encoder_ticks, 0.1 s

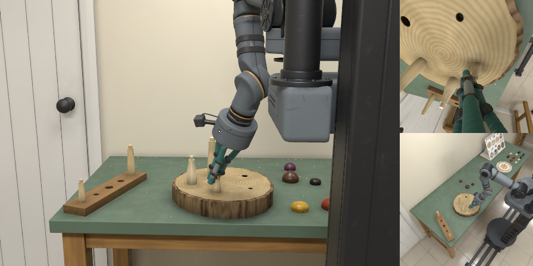R joints -83 69 66 135 -4 -55 92, 398 310 901, 34 33 -88, -65 -59 -47, 2. Torso joints 932. Base. Camera -705 279 1274, 97 6 -22, 6 -100 0
1100,2831,2803,3579,2005,1420,3100,2,932,0,0,2048

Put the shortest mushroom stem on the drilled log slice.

1096,2832,2807,3577,2014,1420,3094,0,932,0,0,2048
